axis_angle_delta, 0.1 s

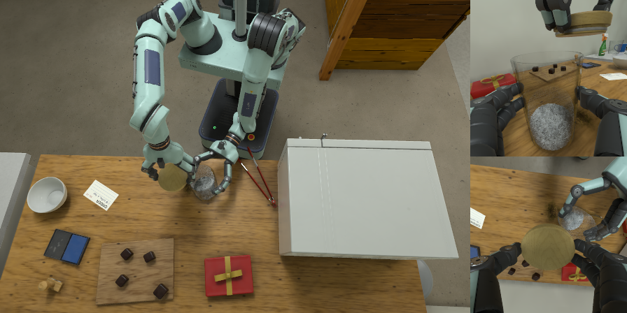R 785 6 1119, 23 7 -97, -30 95 0, 90, tips 0 -59 177, 15 53 178, -15 54 178. L 745 88 995, 94 -29 -17, -29 -96 0, 92, tips 0 59 177, 15 -55 178, -15 -55 178. Camera 978 298 1975, -35 -12 -93, -29 96 -2

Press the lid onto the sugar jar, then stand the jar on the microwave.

right position: -2.1 4.5 -0.2; rotation: 0.00 0.00 1.00 2.0; gripper: 7.5; thumb: 0.0 3.6 -0.5; index: 0.0 -2.9 -0.4; middle: 0.0 -2.9 -0.4
left position: 0.0 0.0 -0.1; rotation: -0.47 -0.76 -0.45 0.1; gripper: 7.7; thumb: 0.0 -3.5 -0.5; index: 0.0 2.9 -0.4; middle: 0.0 3.0 -0.4
